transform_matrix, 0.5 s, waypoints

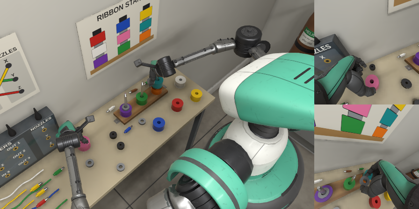R 513 -117 181, 13 12 -98, 70 -72 0, 18, tips 15 23 125, 15 68 125, 7 44 68, -10 42 60, -21 41 54. L 546 250 95, 0 -37 -93, -100 0 0, 48, tips 15 -4 124, 15 -90 125, 6 -44 74, -10 -40 66, -21 -39 60. Base. Camera -37 484 1081, 39 -46 -80, -71 -70 7
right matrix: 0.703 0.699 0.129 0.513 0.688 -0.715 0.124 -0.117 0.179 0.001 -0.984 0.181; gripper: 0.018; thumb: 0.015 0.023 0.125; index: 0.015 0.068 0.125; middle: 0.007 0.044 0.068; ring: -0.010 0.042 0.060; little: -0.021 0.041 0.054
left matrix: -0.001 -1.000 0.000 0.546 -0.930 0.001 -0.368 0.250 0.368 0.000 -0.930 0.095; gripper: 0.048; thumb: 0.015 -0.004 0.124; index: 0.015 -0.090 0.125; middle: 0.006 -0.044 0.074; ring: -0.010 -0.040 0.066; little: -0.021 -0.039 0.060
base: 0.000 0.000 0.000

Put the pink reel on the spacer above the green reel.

right matrix: 0.703 0.699 0.129 0.543 0.688 -0.715 0.125 -0.097 0.179 0.001 -0.984 0.173; gripper: 0.002; thumb: 0.015 0.030 0.124; index: 0.015 0.062 0.124; little: -0.021 0.041 0.055
left matrix: -0.001 -1.000 0.000 0.546 -0.930 0.001 -0.367 0.250 0.367 0.000 -0.930 0.095; gripper: 0.047; thumb: 0.015 -0.005 0.124; index: 0.015 -0.089 0.125
